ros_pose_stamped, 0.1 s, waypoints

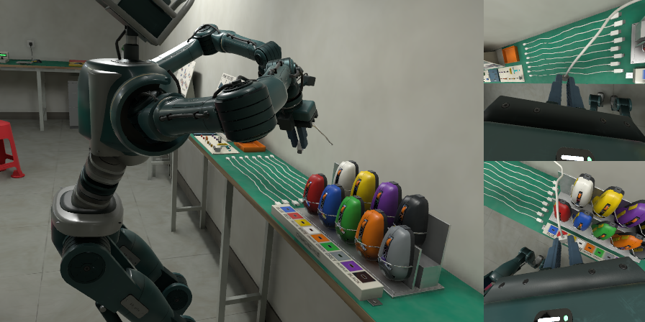R 417 -220 1052, 47 27 -84, 60 -80 8, 15. L 478 70 1074, 35 38 -86, -31 -82 -48, 11. Base. Camera -113 -1155 1307, 36 89 -28, 93 -35 7
right_pose: {position: {x: 0.4175, y: -0.2199, z: 1.0517}, orientation: {x: -0.906, y: -0.315, z: -0.276, w: 0.054}}
right_gripper: {position: 0.0147}
left_pose: {position: {x: 0.4779, y: 0.0705, z: 1.0741}, orientation: {x: -0.944, y: 0.198, z: -0.136, w: 0.228}}
left_gripper: {position: 0.0107}
base: {forward: 0.0000, left: 0.0000, turn_left: 0.000}

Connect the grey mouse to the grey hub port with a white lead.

right_pose: {position: {x: 0.4173, y: -0.2191, z: 1.0512}, orientation: {x: -0.906, y: -0.315, z: -0.276, w: 0.054}}
right_gripper: {position: 0.0003}
left_pose: {position: {x: 0.4775, y: 0.0708, z: 1.0745}, orientation: {x: -0.943, y: 0.198, z: -0.136, w: 0.228}}
left_gripper: {position: 0.0000}
base: {forward: 0.0198, left: -0.0474, turn_left: -0.131}
